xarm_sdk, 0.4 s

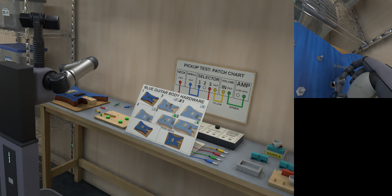R 407 220 73, 0 0 -100, 68 73 0, 7, tips 15 25 90, 15 50 92, 5 38 52, -8 36 47. Base. Camera -936 -1417 655, 80 52 -28, 56 -82 8
arm.set_servo_cartesian([406.9, 219.7, 73.3, -179.9, 0.0, 137.2])
arm.set_gripper_position(69)
arm.move_thumb(14.9, 25.0, 90.4)
arm.move_index(15.4, 50.4, 91.6)
arm.move_middle(5.3, 38.0, 52.2)
arm.move_ring(-8.2, 35.5, 47.1)
base.move(0.0, 0.0, 0.0)

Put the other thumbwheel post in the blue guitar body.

arm.set_servo_cartesian([409.5, 218.2, 64.8, -179.9, 0.0, 137.2])
arm.set_gripper_position(0)
arm.move_thumb(15.5, 30.8, 88.1)
arm.move_index(16.3, 44.6, 89.2)
arm.move_middle(5.3, 38.0, 52.1)
arm.move_ring(-8.1, 35.6, 47.0)
base.move(0.0, 0.1, 0.0)
